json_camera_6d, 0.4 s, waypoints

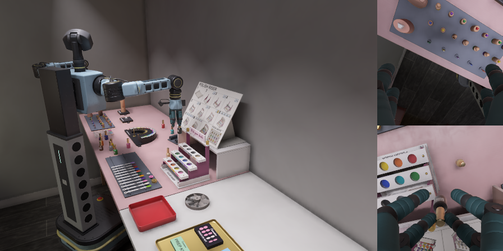R -68 -14 1416, 0 94 34, -24 -33 91, 26, tips 19 -21 131, 19 21 131, -19 13 132, -19 -13 132. L -811 -272 2116, 1 94 33, 82 18 -55, 112, tips 19 66 131, 19 -66 131, -19 -66 131, -19 66 131. Base. Camera 1458, -1 -94 -33
{"right": {"position": [-0.068, -0.014, 1.416], "rotation": [-0.971, 0.086, -0.223, -0.239, -0.333, 0.912], "gripper": 0.026, "thumb": [0.019, -0.021, 0.131], "index": [0.019, 0.021, 0.131], "middle": [-0.019, 0.013, 0.132], "ring": [-0.019, -0.013, 0.132]}, "left": {"position": [-0.811, -0.272, 2.116], "rotation": [0.579, -0.278, 0.767, 0.815, 0.183, -0.549], "gripper": 0.112, "thumb": [0.019, 0.066, 0.131], "index": [0.019, -0.066, 0.131], "middle": [-0.019, -0.066, 0.131], "ring": [-0.019, 0.066, 0.131]}, "base": [0.000, 0.000, 0.000]}

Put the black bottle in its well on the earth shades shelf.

{"right": {"position": [-0.009, 0.051, 1.309], "rotation": [-0.970, 0.089, -0.228, -0.244, -0.320, 0.915], "gripper": 0.027, "thumb": [0.019, -0.021, 0.131], "index": [0.019, 0.022, 0.131], "middle": [-0.019, 0.006, 0.130], "ring": [-0.019, -0.006, 0.130]}, "left": {"position": [-0.811, -0.272, 2.117], "rotation": [0.579, -0.277, 0.767, 0.815, 0.184, -0.549], "gripper": 0.112, "thumb": [0.019, 0.066, 0.131], "index": [0.019, -0.066, 0.131], "middle": [-0.019, -0.066, 0.131], "ring": [-0.019, 0.066, 0.131]}, "base": [0.000, 0.000, 0.000]}
